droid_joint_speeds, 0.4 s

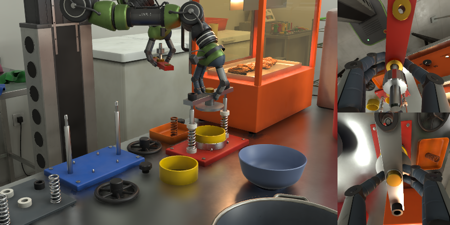R joints -33 19 72 -24 -58 -140, 571 58 179, 0 0 -100, -100 0 0, 28, tips 0 -22 145, 12 22 147, -12 22 146. L joints -31 -44 133 -40 -90 -88, 210 229 213, 0 0 -100, 49 87 0, 29, tips 0 25 145, 12 -22 146, -12 -22 146. Torso joints 837. Base. Camera 1282 -932 488, -63 72 -29, 75 66 0

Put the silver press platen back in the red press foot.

[0.00, 0.01, -0.08, -0.02, 0.06, 0.04, 0.90, 0.000, 0.000, 0.000, 0.000, 0.000, 0.000, 0.000, 0.000, 0.000, 0.00, 0.00, 0.00, 0.00, 0.00, 0.00, 0.89, 0.000, 0.000, 0.000, 0.000, 0.000, 0.000, 0.000, 0.000, 0.000, 0.000, 0.000, 0.000, 0.000]
